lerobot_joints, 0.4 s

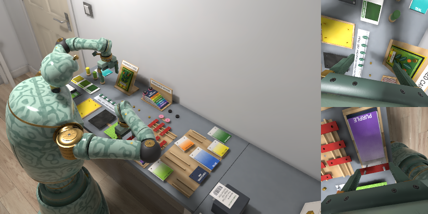R joints 104 41 -94 134 -127 106 -50, 376 -137 54, 0 -1 -100, -94 -34 0, 80. L joints 114 65 -85 118 143 -125 28, 456 302 160, 1 1 -100, 94 34 1, 110. Torso joints 209. Base. Camera 86 -1009 1096, 36 65 -67, 87 -49 0
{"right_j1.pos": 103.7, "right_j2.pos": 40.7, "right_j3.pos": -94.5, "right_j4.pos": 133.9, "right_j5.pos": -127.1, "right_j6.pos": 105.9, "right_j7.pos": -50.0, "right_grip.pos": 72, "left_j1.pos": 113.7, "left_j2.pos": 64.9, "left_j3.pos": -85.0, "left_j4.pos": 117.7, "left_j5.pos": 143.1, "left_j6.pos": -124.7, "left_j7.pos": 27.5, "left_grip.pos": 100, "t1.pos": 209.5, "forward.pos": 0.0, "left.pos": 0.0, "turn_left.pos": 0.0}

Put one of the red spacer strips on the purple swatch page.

{"right_j1.pos": 101.4, "right_j2.pos": 40.6, "right_j3.pos": -96.5, "right_j4.pos": 133.4, "right_j5.pos": -130.0, "right_j6.pos": 104.0, "right_j7.pos": -49.2, "right_grip.pos": 68, "left_j1.pos": 113.7, "left_j2.pos": 64.9, "left_j3.pos": -85.0, "left_j4.pos": 117.7, "left_j5.pos": 143.1, "left_j6.pos": -124.7, "left_j7.pos": 27.5, "left_grip.pos": 100, "t1.pos": 209.5, "forward.pos": 0.1, "left.pos": 0.1, "turn_left.pos": 0.0}
